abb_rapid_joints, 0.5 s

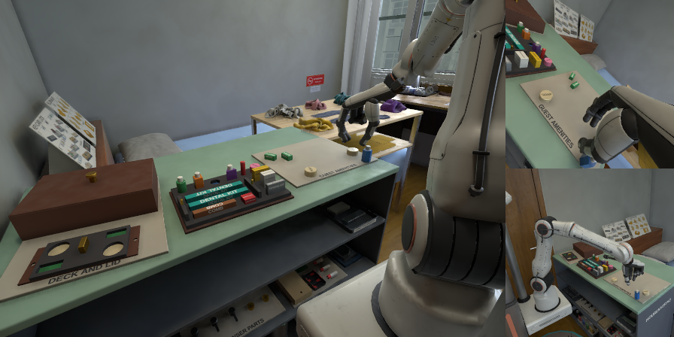R joints 47 11 105 27 65 -108, 525 -292 107, 4 1 -100, 94 33 4, 35, tips 21 38 176, 34 95 178, 9 95 178, -14 57 94, -31 55 84. Torso joints 413. Base. Camera -72 372 419, 81 -38 -44, -44 -90 -5
MoveAbsJ [47.0,10.8,104.6,26.9,65.4,-107.5], vmax, fine, tool0;
g_MoveTo 35.5;
Set_thumb [21.2,38.0,176.4];
Set_index [33.8,94.8,178.2];
Set_middle [8.9,94.8,177.9];
Set_ring [-14.1,57.1,93.6];
Set_little [-30.6,55.2,84.4];
Set_torso [413.3];
Set_base [0.0,0.0,0.0];

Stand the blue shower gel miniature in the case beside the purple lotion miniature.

MoveAbsJ [52.0,18.8,94.9,23.3,72.4,-114.3], vmax, fine, tool0;
Set_thumb [21.3,38.0,176.4];
Set_index [33.8,94.9,178.2];
Set_middle [8.8,94.8,177.9];
Set_ring [-14.2,57.1,93.6];
Set_little [-30.5,55.3,84.0];
Set_base [0.0,0.1,0.0];
